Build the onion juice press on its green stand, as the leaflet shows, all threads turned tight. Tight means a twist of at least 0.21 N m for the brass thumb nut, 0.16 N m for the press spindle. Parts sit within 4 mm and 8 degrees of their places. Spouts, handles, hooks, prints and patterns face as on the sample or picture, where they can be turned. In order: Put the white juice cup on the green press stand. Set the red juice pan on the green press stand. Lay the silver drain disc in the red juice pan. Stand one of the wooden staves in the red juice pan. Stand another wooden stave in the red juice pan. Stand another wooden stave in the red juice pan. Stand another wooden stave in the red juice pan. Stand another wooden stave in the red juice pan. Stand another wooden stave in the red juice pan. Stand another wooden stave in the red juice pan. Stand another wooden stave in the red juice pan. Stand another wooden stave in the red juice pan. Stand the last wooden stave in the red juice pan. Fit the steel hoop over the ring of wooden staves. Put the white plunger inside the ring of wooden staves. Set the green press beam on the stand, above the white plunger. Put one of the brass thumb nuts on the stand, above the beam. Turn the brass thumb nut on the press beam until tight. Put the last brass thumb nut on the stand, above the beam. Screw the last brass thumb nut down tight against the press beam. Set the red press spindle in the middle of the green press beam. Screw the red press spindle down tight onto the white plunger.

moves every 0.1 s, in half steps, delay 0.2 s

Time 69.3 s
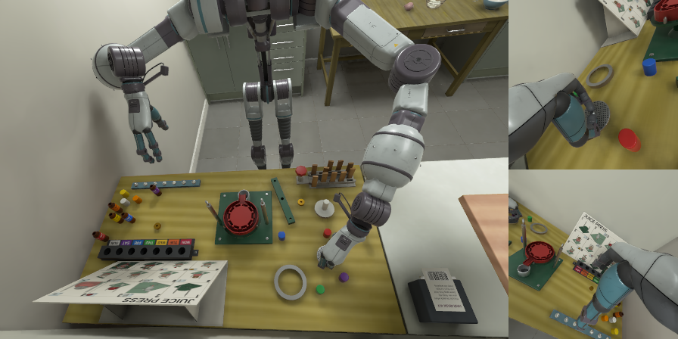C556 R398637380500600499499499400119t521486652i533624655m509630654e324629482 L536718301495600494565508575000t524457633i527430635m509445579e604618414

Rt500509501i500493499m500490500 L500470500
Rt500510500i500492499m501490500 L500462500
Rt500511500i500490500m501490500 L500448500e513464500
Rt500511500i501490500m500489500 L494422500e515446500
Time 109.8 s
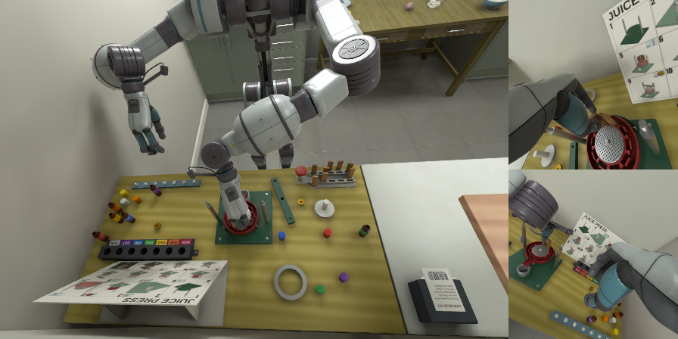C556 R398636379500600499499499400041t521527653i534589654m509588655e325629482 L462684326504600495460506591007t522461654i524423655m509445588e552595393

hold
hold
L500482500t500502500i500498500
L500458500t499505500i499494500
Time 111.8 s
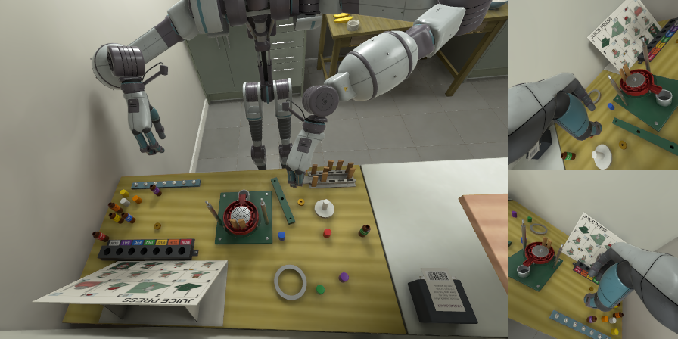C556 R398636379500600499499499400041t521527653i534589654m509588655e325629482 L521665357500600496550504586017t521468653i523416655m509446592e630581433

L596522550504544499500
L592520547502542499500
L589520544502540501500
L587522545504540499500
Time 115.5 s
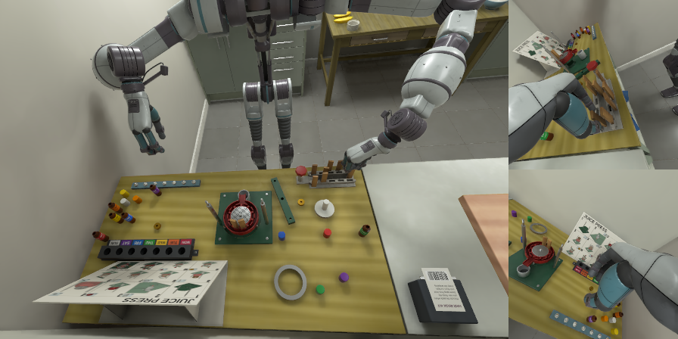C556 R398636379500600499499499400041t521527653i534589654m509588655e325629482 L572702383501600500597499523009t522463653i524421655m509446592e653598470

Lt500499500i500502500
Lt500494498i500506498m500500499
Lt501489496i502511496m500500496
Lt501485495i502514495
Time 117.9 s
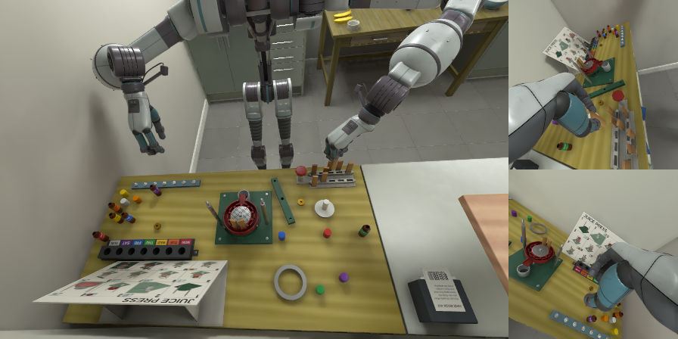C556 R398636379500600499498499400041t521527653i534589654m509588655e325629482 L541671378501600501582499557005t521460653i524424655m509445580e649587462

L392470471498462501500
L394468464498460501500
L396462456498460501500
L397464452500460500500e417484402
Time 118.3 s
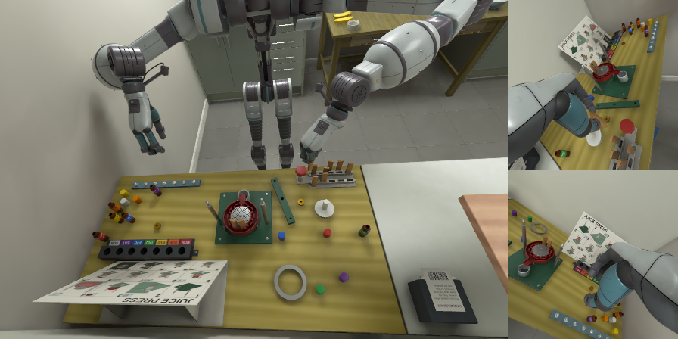C556 R398636379500600499498499400041t521527653i534589654m509588655e325629482 L521665372500600500565499576005t521460653i524424655m509445580e639586443

L401466449500460500500e406480403
L405462442498462499500e401478407
L408464439498462499500e396480414
L412462433498462499500e392478421
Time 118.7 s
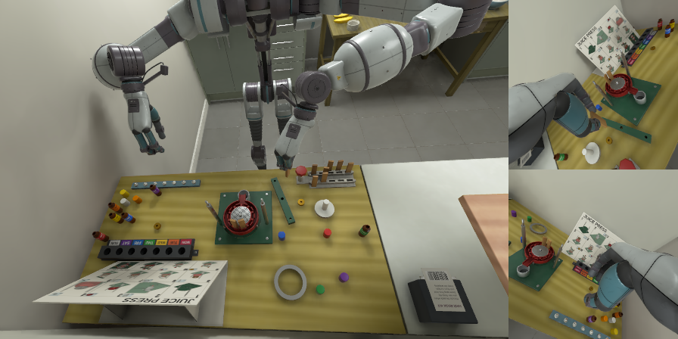C556 R398636379499600499498499400041t521527653i534589654m509588655e325629482 L500657361500600501541499591005t521460653i524424655m509445580e619581423

L413460430498462499500e388476428
L413468430498462499500e382482433
L415480430498462499500e380488441
L429520443498468499500e395510454
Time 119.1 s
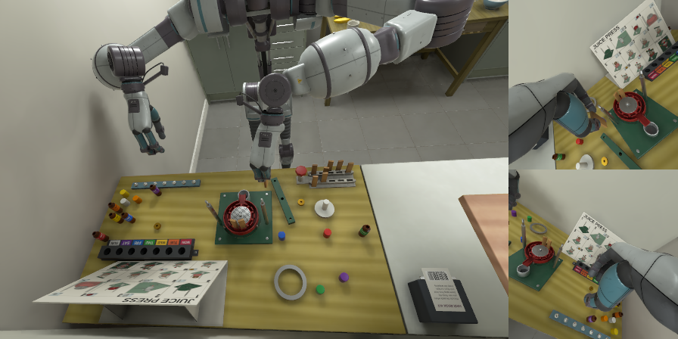C556 R398636379499600499498499400041t521527653i534589654m509588655e325629482 L479649345500600501510499599005t521460653i524424655m509445580e596577407

L450568458498476499500e419536465
L475600478e453554475
L497602491498496499500e479556487
L504592499e492550493
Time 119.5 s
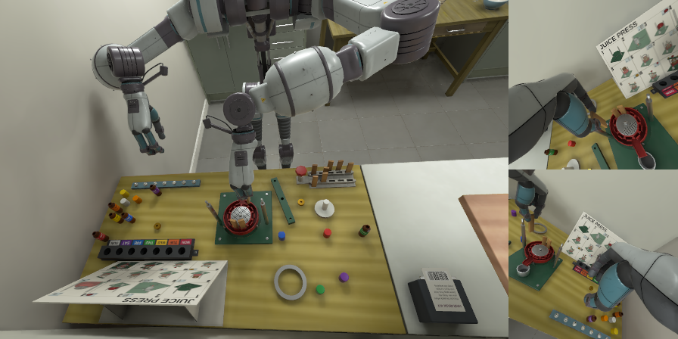C556 R397637379500600499498499400041t521527653i534589654m509588655e325629482 L469663337500600500496500600005t521460653i524424655m509445580e578583399

L504572501e495540496
L501558502e496532499
L500540500e496522499
L498520499
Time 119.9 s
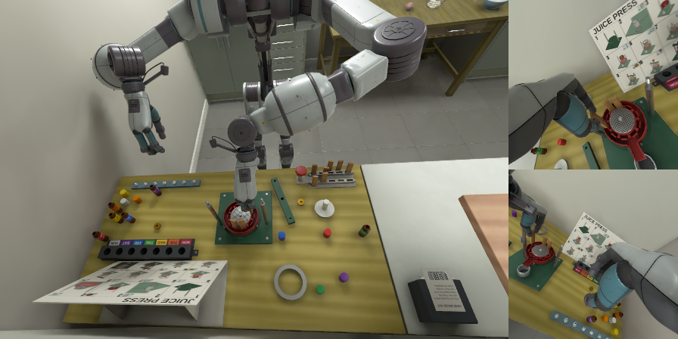C556 R398636379500600499499499400041t521527653i534589654m509588655e325629482 L470676337500600500496500600005t521460653i524424655m509445580e576592398

hold
hold
hold
L501504498499498498500
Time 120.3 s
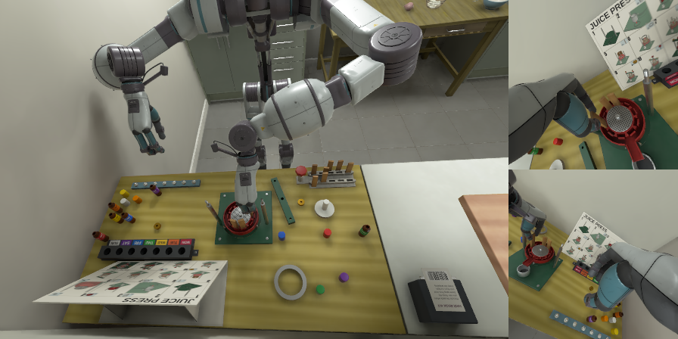C556 R398636379500600499499499400041t521527653i534589654m509588655e325629482 L470679337500600500496500600005t521460653i524424655m509445580e576593398

L499504498497494495500
L497504497
hold
L500500500
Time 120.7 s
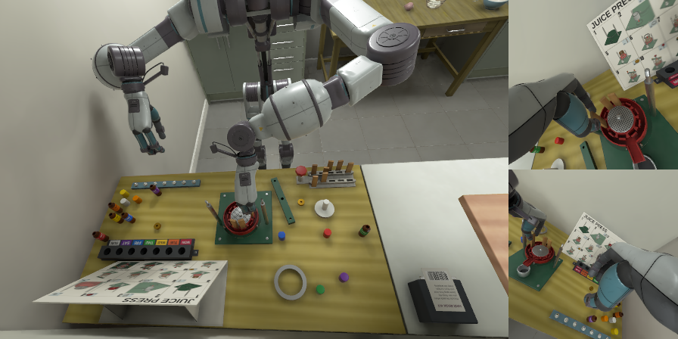C556 R398636379500600499499499400041t521527653i534589654m509588655e325629482 L470679337502600499493502600005t521460653i524424655m509445580e574593397

hold
hold
L500504500
L500510500
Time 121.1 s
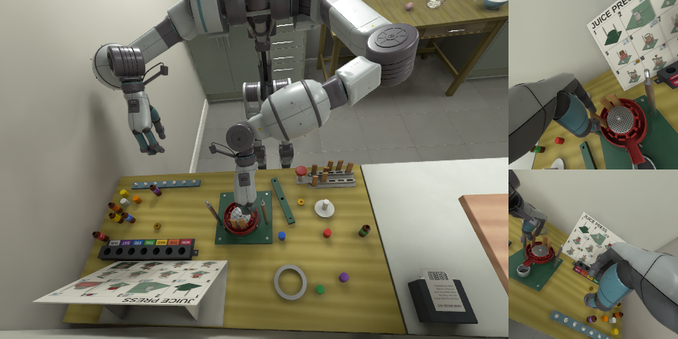C556 R398636379500600499499499400041t521527653i534589654m509588655e325629482 L470679337502600498493502600005t521460653i524424655m509445580e574593397

L500512500
L502512501
L502510501
L500510500
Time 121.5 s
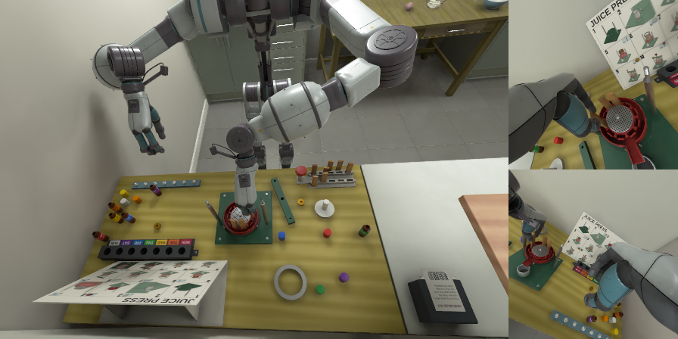C556 R398636379500600499499499400041t521527653i534589654m509588655e325629482 L470682337502600499493502600005t521460653i524424655m509445580e574594397

L500510500
L500512500
L500512500
L500510500
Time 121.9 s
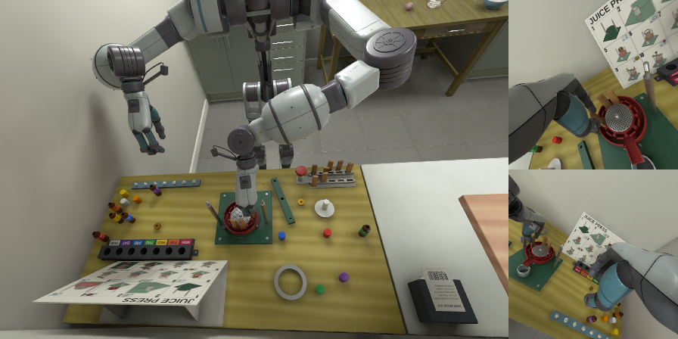C556 R398636379500600499499499400041t521527653i534589654m509588655e325629482 L470684337502600499493502600005t521460653i524424655m509445580e574596397

hold
hold
hold
Lt501493498i501507498
Lt500501500i500501500
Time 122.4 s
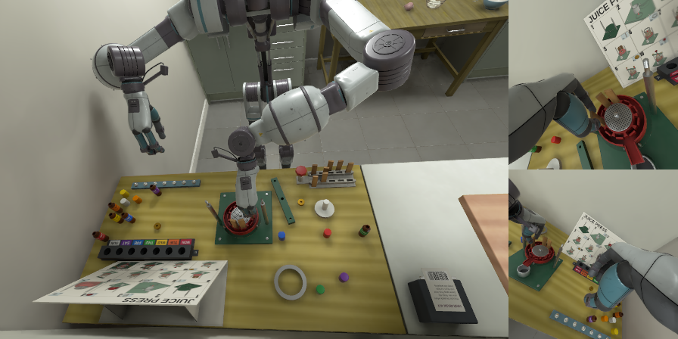C556 R398636379500600499499499400041t521527653i534589654m509588655e325629482 L470685337502600498493502600005t521460653i524424655m509445580e574597397

Li500499500
hold
Lt500501500i500499500
hold
Lt500503500i499498500
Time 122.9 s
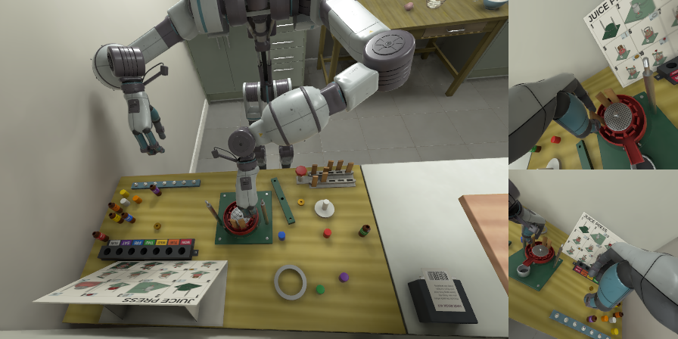C556 R398636379500600499499499400041t521527653i534589654m509588655e325629482 L470685337502600499493502600008t521462653i523422655m509445580e574597397

Lt500502500
Li500498500m500500502
Lm500501506
Lm500501505
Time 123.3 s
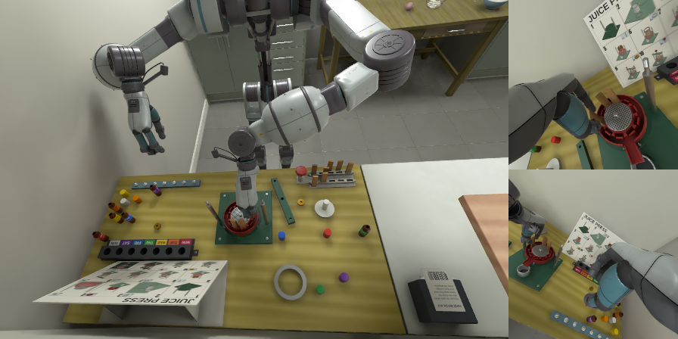C556 R398636379500600499499499400041t521527653i534589654m509588655e325629482 L470685337502600498493502600011t521464653i523420655m509445580e574597397

Lt501501500m500503506
Lm500502505
Lm500501504
L500490500m500500503
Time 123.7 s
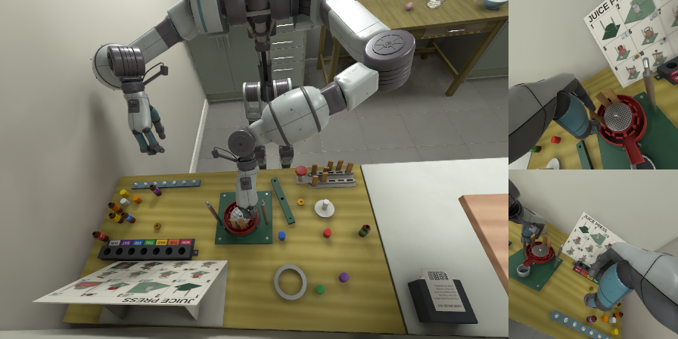C556 R398636379500600499499499400041t521527653i534589654m509588655e325629482 L470685337502600499493502600011t521465653i523419655m509447587e574597397

L500470500m500499502e500476500
L500442500t500497500i500503500m499498503e504460501
L500414500t500498500i500503499e507450504
L507404512t500494499i501508498m500499499e519448508
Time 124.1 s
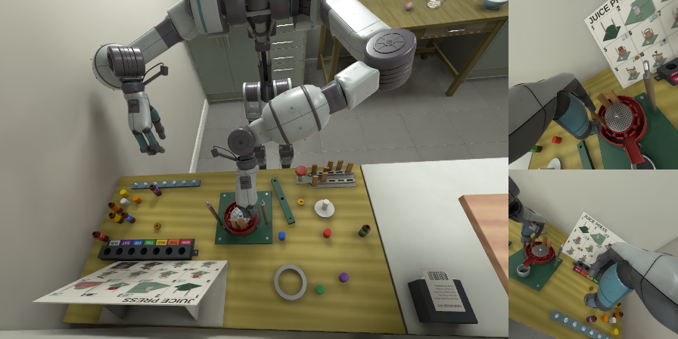C556 R398636379500600499499499400041t521527653i534589654m509588655e325629482 L470679337502600498493502600011t522464653i523420655m509447591e574592397

L519406533502498501500t500499500i500501500m500500501e531446514
L536442559502496501500t500498500i500501500m500500501e545464518
L551492580500494500500t501494499i501505499m500500498e556488521
L559534593502494501500t500501500i500499500m500500501e560512522
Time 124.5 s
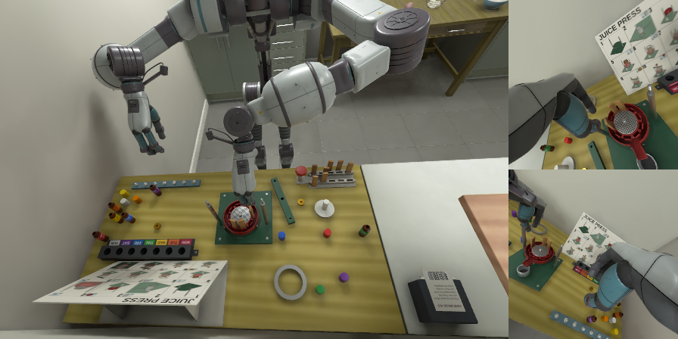C556 R398636379500600499499499400041t521527653i534589654m509588655e325629482 L474661343502600498492502600006t522461653i524424654m508446592e581582400

L564550593502494499500i499496501m500500501e560524522
L568552587502494499500t499504501e563526527
L574554581502492501500e567526533
L585552572502492501500e574526539
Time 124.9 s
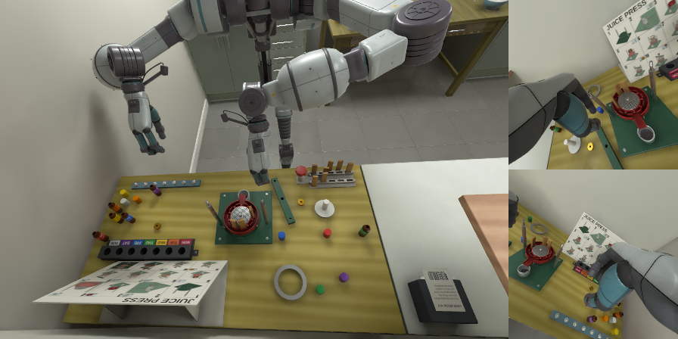C556 R398636379500600499499499400041t521527653i534589654m509588655e325629482 L487669363502600498487502599007t522461653i523422655m508446593e594586405

L590554567504494501500e578528547
L597552561502494501500e582528554
L599546553502492501500e582524560
L596548548502492499500e579524564
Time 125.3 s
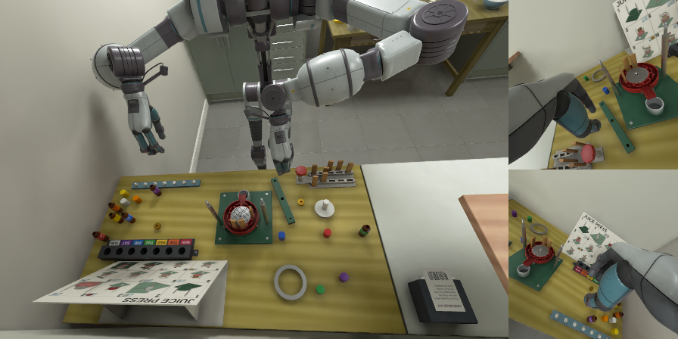C556 R398636379500600499499499400041t521527653i534589654m509588655e325629482 L506680377501600499482501598008t521462653i523422655m508446593e612592416

L592544542502494499500e576520567
L581536535500496500500e568514566
L570532530500496500500e555514559
L554522521500496500500e542510546
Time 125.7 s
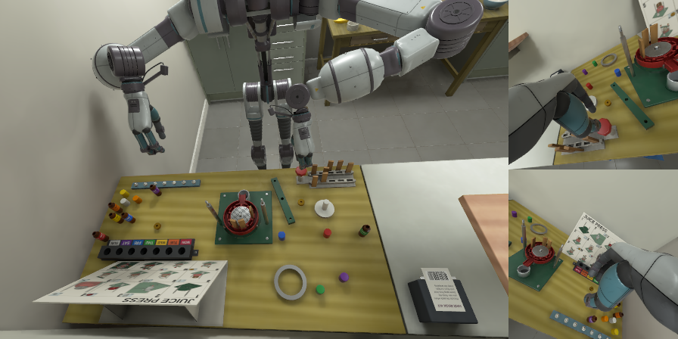C556 R398636379500600499499499400041t521527653i534589654m509588655e325629482 L524688385500600500478500598008t521462653i523422655m508446593e628596430

L540516514e529506534
L522510509502498499500
L510504503
L501500498500500500500
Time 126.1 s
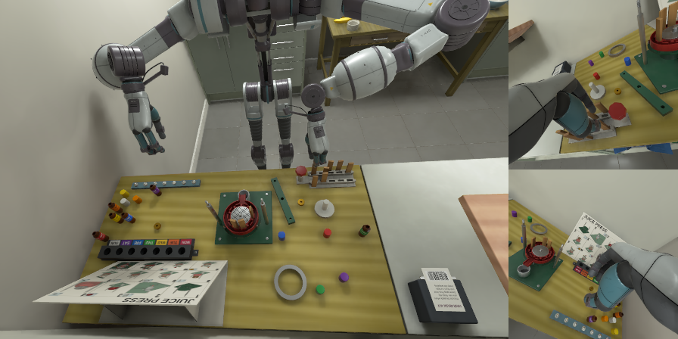C556 R398636379500600499499499400041t521527653i534589654m509588655e325629482 L535693390500600500476500597008t521462653i523422655m508446593e635598438

hold
L500500500
L499506502500506500500
L501516502500518500500
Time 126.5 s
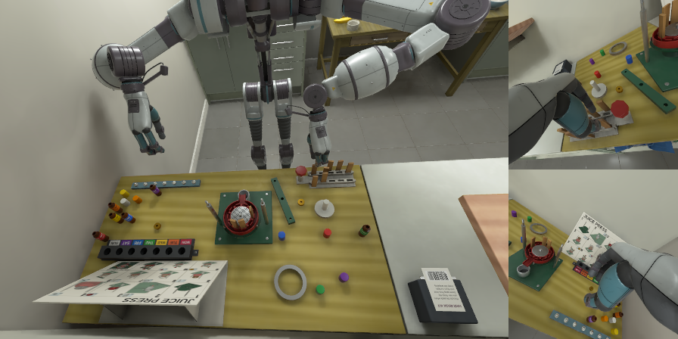C556 R398636379500600499499499400041t521527653i534589654m509588655e325629482 L535693390500600500476500597008t521462653i523422655m508446593e635598438

L501528502500522500500
L503536503500518500500
L501536502500510500500
L500530500e496508499
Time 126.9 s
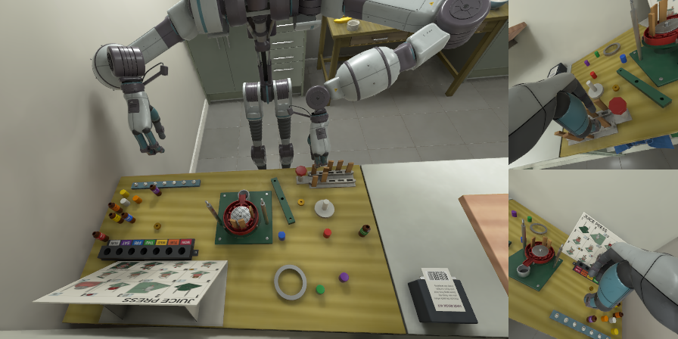C556 R398636379500600499499499400041t521527653i534589654m509588655e325629482 L535697390501600500487500599008t521462653i523422655m508446593e637600441

L498520499
hold
hold
hold
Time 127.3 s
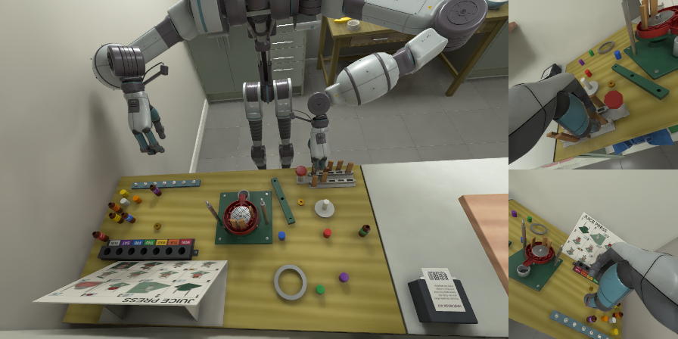C556 R398636379500600499499499400041t521527653i534589654m509588655e325629482 L535703391501600500490500599008t521462653i523422655m508446593e636601440

Lt500496500i500503500
Lt500495500i500505500
Lt500495500i501505500
Lt500495500i501505500
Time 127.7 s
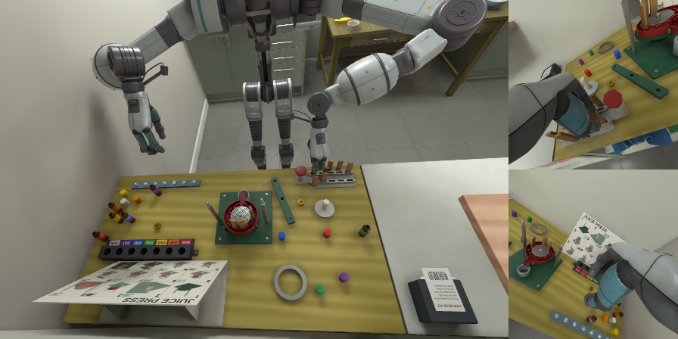C556 R398636379500600499499499400041t521527653i534589654m509588655e325629482 L535702391500600500490500599005t521460653i524423655m508446593e636601440

Lt500496500i501505500
Lt500496500i500505500
Lt500500499i500502500
Lt501495498i501505498m500500499
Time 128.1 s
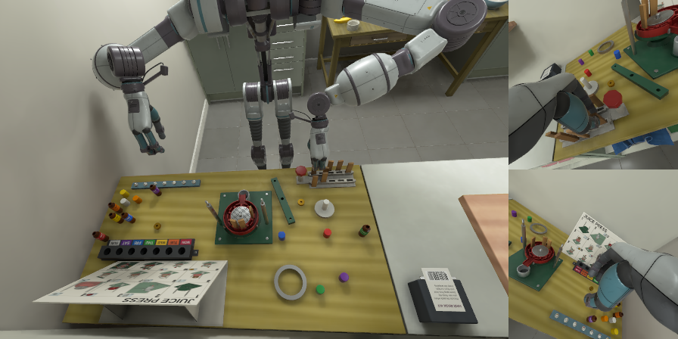C556 R398636379500600499499499400041t521527653i534589654m509588655e325629482 L535702391500600500490500599000t521455653i525429655m508446593e636601440

Lt501489496i502510496m500500496
Lt501485496i502513495
Lm500500496
Lt501487496m500500496
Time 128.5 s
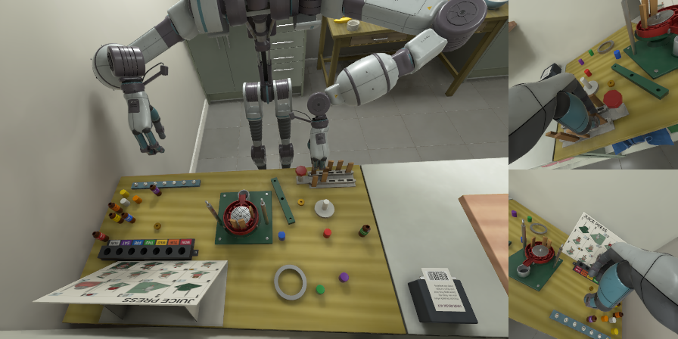C556 R398636379500600499499499400041t521527653i534589654m509588655e325629482 L535702391500600500490500599000t522454653i525431655m508446590e636601440

Lm500500496
Lt502488496m500500496
hold
Lm500500496
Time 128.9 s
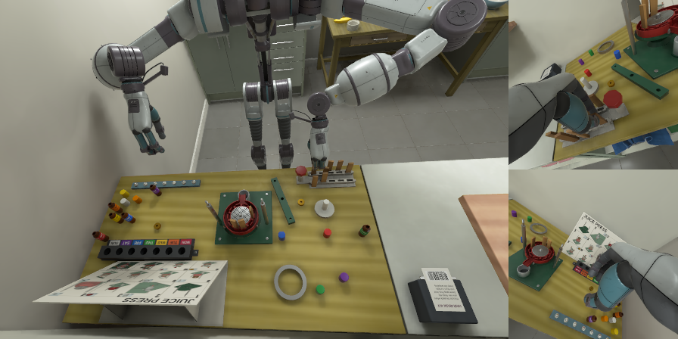C556 R398636379500600499499499400041t521527653i534589654m509588655e325629482 L535702391500600500490500599000t521453653i524431655m509446585e636601440

hold
Lm500500497
Lm500499498
hold
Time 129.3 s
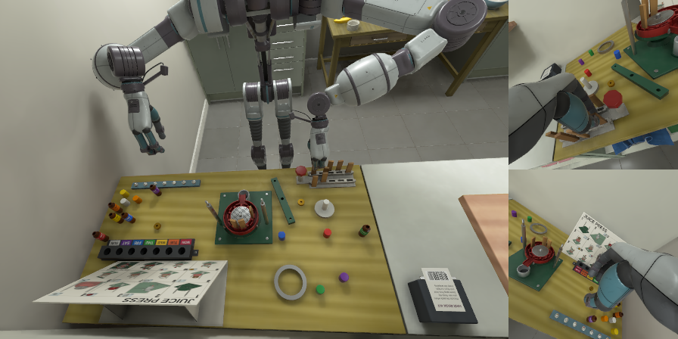C556 R398636379500600499499499400041t521527653i534589654m509588655e325629482 L535702391500600500490500599000t521453653i524431655m509446581e636601440

hold
L500490500
L500478500
L500470500
L500468500
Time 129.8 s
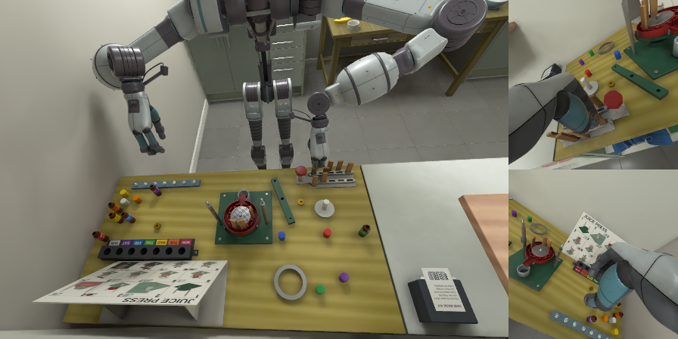C556 R398636379500600499499499400041t521527653i534589654m509588655e325629482 L535700391500600500490500599000t521453653i524431655m509445579e637600441

L500460500e506478506
L498448499e508470509
L494426498500498500500e506462506
L483410493500494500500e495456494
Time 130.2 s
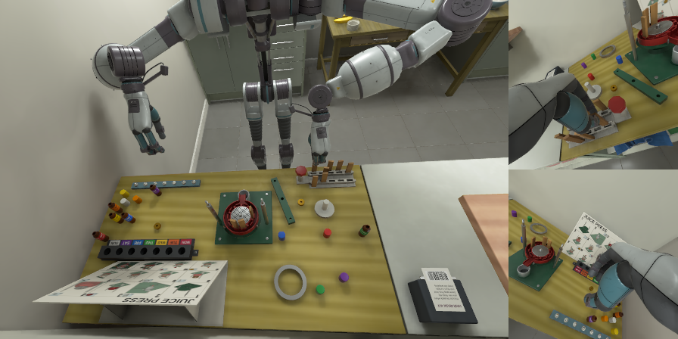C556 R398636379500600499499499400041t521527653i534589654m509588655e325629482 L535691391500600500490500600000t521453653i524431655m509445579e638596443

L450420479502486501500e456460445
L415440462502474501500e412470396
L395458454501468498500e381478374
L390462450501466498500e371482381
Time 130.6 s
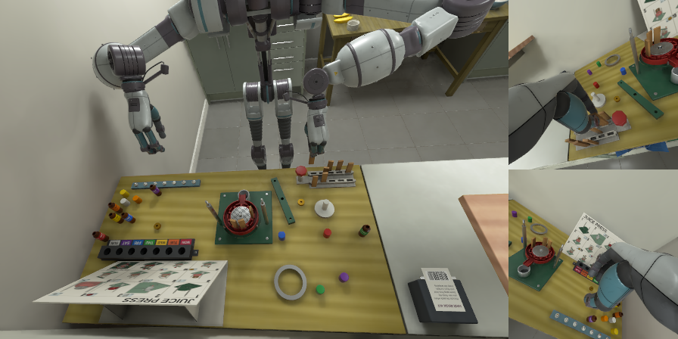C556 R398636380499600499499499400041t521527653i534589654m509588655e325629482 L526675387499600500479500598000t521453653i524431655m509444579e630588432

L392462449500466500500e368484397
L397462448500466500500e370488412
L405458440500466500500e376488427
L412456432500466500500e382488441
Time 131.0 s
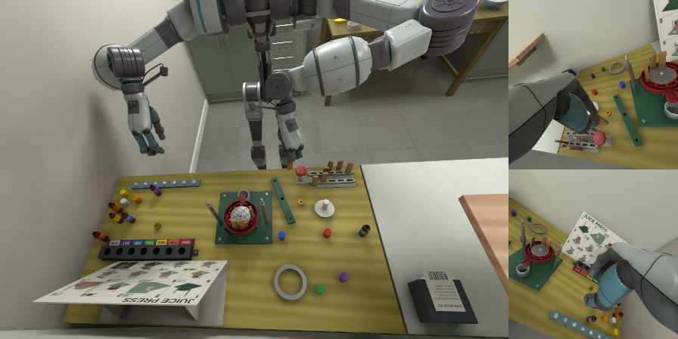C556 R398636379500600499498499400041t521527653i534589654m509588655e325629482 L503667375500600500455500589000t521453653i524431655m509444579e603585410

L419456423500466500500e387488451
L423454416498468499500e388464462
L432456413498468499500e390450471
L440452409498468499500e391440480
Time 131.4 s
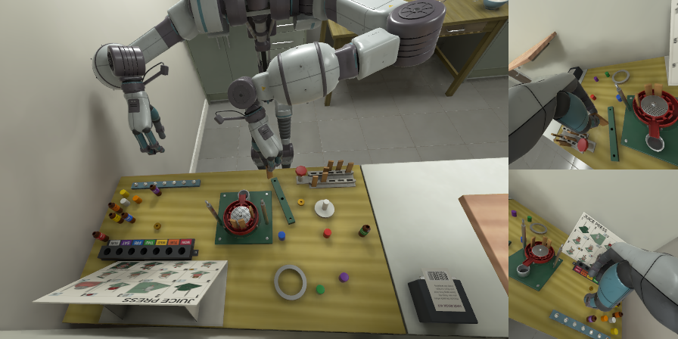C556 R398637379499600499498499400041t521527653i534589654m509588655e325629482 L483657357500600501432499573000t521453653i524431655m509444579e578581399

L445454406500468500500e391448486
L446464404498468499500e393476486
L454510417498474499500e406516486
L465564435498480499500e423550485
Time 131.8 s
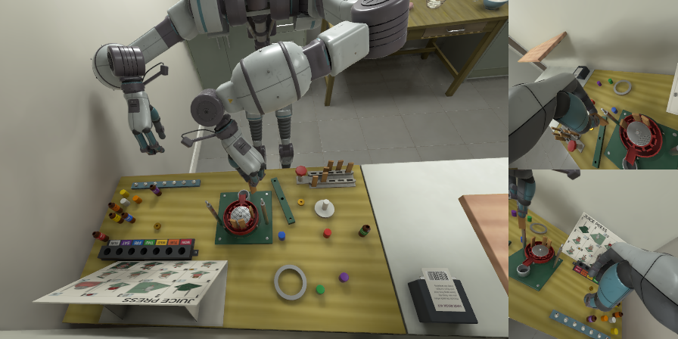C556 R398636379499600499498499400041t521527653i534589654m509588655e325629482 L471648337500600501416500555000t521453653i524431655m509444579e555571396

L482594461e453560488
L496602486496496501500e481558492
L504592501e495550496
L505576504e497542497
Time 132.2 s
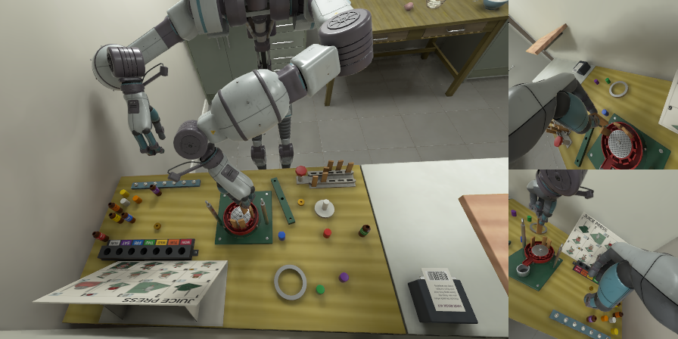C556 R398637379500600499498499400041t521527653i534589654m509588655e325629482 L467665330500600501413500548000t521453653i524431655m509444579e543582393

L502554501
L499542502
L500520500
hold
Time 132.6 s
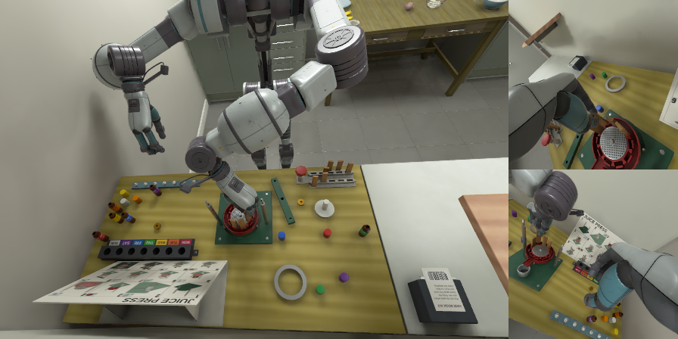C556 R398636379500600499499499400041t521527653i534589654m509588655e325629482 L468677330500600500413500549000t521453653i524431655m509444579e542589393

hold
hold
L500502500
L499506498500498500500
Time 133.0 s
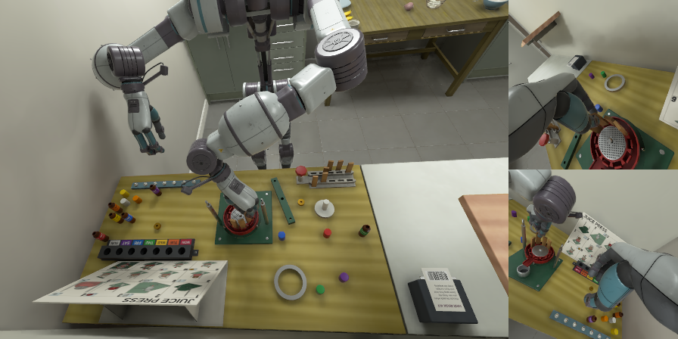C556 R398636379500600499499499400041t521527653i534589654m509588655e325629482 L468678330500600500413500549000t521453653i524431655m509444579e542590393

L499510498500496500500
L501512498
L502510501500498500500
L502510501
